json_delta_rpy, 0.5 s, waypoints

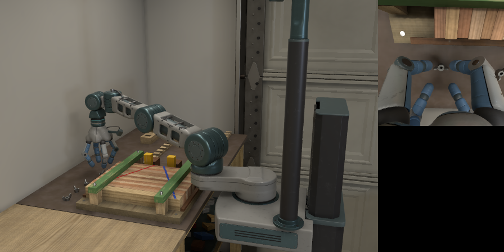R 731 -159 64, 0 0 -100, 70 71 0, 55, tips 0 -37 158, 37 0 157, 0 37 157, -37 0 157. Base. Camera -111 1288 679, 29 -92 -27, -96 -29 -1

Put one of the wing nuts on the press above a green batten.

{"arm": {"position": {"x": 0.0, "y": 0.9, "z": -25.5}, "grip": 0.29, "thumb": {"thumb_x": 0.0, "thumb_y": 4.9, "thumb_z": -1.0}, "index": {"index_x": -5.6, "index_y": 0.0, "index_z": -0.9}, "middle": {"middle_x": 0.0, "middle_y": -4.9, "middle_z": -0.9}, "ring": {"ring_x": 5.4, "ring_y": 0.0, "ring_z": -0.9}}}
